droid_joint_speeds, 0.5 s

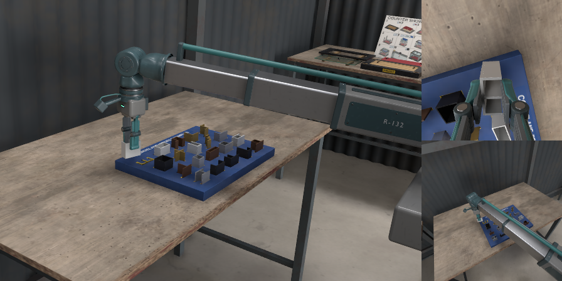R joints -18 95 197 197 0 -95 -55, 858 266 944, 0 0 -100, 96 -28 0, 21. Torso joints 607. Base. Camera -8 1275 1465, 48 -80 -36, -84 -53 6

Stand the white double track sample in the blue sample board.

[0.06, -0.03, -0.023, -0.023, 0.00, 0.05, -0.38, 1.00, 0.000, 0.000, 0.000, 0.000]
